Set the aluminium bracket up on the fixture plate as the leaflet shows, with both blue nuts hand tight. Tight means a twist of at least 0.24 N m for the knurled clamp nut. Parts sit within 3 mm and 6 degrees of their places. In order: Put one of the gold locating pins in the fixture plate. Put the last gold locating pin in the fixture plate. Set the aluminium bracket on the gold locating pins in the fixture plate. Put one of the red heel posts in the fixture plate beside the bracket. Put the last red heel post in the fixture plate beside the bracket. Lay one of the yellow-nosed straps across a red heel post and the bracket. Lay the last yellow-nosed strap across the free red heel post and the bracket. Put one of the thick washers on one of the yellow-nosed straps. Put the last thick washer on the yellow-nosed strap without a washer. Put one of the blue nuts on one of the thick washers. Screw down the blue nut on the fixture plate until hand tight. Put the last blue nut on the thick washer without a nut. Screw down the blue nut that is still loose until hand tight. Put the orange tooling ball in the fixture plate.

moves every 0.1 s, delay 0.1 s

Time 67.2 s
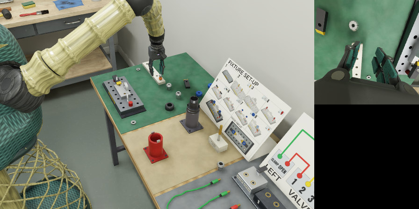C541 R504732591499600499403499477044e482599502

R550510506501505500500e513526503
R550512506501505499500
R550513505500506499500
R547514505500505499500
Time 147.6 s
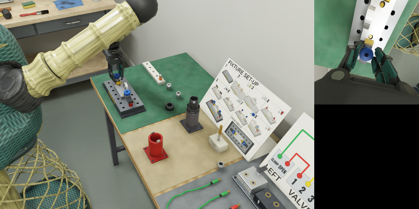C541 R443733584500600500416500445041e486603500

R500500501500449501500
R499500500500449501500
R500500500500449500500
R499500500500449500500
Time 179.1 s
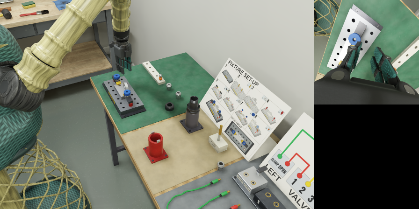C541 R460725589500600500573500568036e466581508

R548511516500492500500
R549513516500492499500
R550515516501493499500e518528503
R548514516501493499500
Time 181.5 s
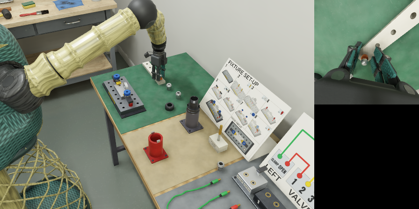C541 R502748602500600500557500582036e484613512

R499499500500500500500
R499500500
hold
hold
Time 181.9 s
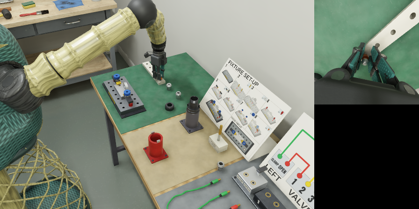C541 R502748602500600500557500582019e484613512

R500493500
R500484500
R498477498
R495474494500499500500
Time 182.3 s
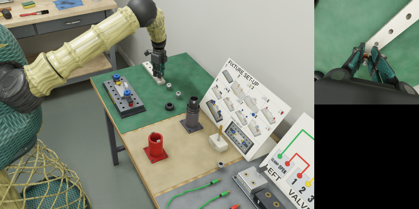C541 R501742602500600500557500582019e484610510

R487474483500493500500
R478477470499486500500
R473481461499482500500
R471484459499482501500
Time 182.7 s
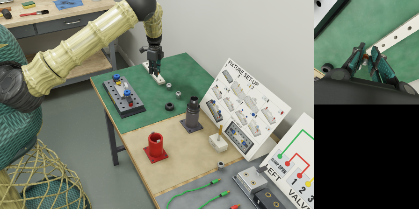C541 R493732590501600500541499591019e484598499

R471485459499482501500
R471486459499481501500e499478467
R470486458499481501500
R470485459499481501500
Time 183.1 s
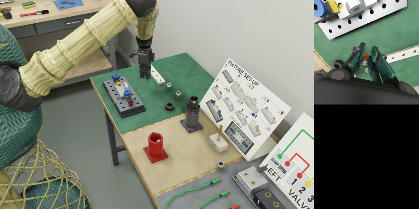C541 R482727575500600500518499598019e484591487

R471485459499481500500
R471487459499482500500
R470489458499482501500
R470491458499481501500
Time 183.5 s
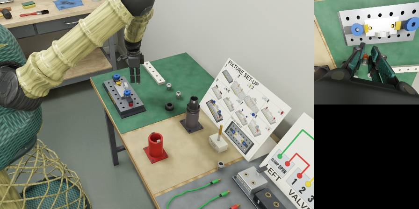C541 R467720555501600500486500599019e482581468

R470495458499481501500
R471501459499482501500
R475510466500486500500
R481519474500490500500
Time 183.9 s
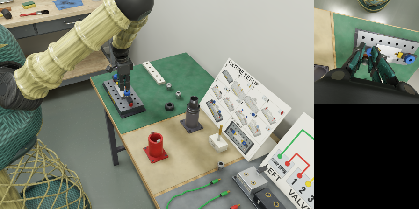C541 R455721537500600501462499592019e482579456

R488524484499494500500
R494526492
R497525497
R499522499
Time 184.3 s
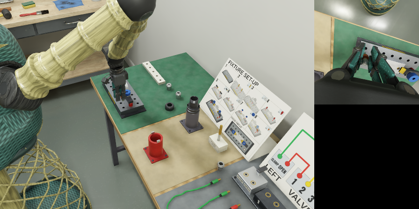C541 R452731533500600500457500590019e483582461

R500520500
R500517500
R499510500
R499503500
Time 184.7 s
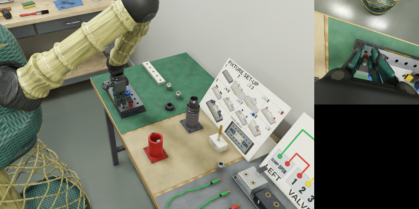C541 R452739533500600500457500590019e486586468

hold
hold
R500501501
R500503501
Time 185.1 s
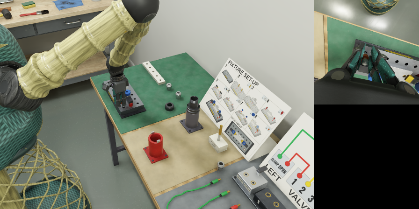C541 R452740533500600500457500590019e486587469

R500506501
R500507500
R500505500
hold
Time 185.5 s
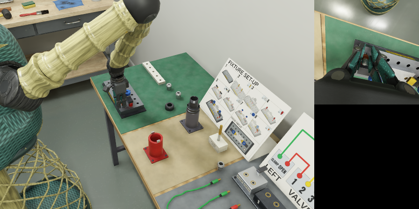C541 R452742533500600500457500590019e487588471

hold
hold
R499507501
R499513501
R500511500
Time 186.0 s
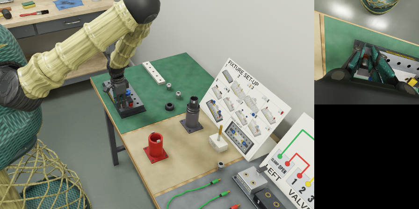C541 R452745533500600500457500590019e487590473

R500505500500500500514
R500502500500500500512
hold
R500501501
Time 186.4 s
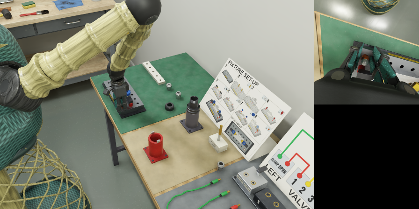C541 R452747533500600500457500590033e488591474

hold
hold
hold
hold
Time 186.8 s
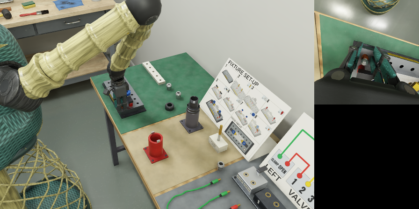C541 R452747533500600500457500590031e488591474

hold
R500489500
R500476500
R500462500
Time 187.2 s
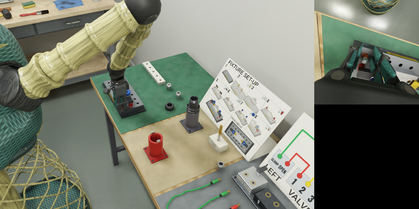C541 R452742533500600500457500590031e486588470

R499454500500500500540
R499451500500500500540
R500454500500500500540
R500463501499500501540
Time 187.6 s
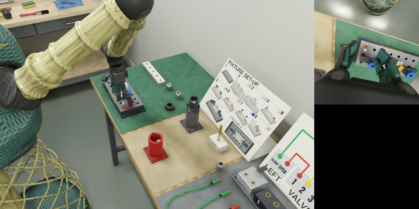C541 R452722533501600501457500590075e481578455

R500473501499500501537
R500486501
hold
hold
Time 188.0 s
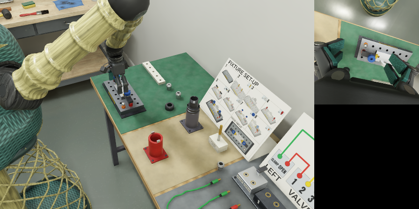C541 R452714533500600500457500590112e479576449

hold
hold
hold
hold
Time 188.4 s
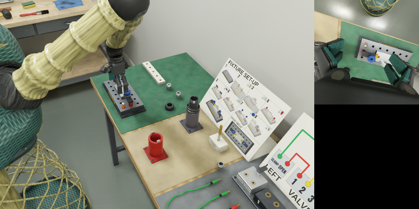C541 R452714533500600500457500590112e479576449

hold
hold
hold
hold
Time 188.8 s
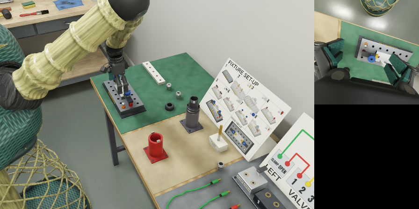C541 R452714533500600500457500590112e479576449

done
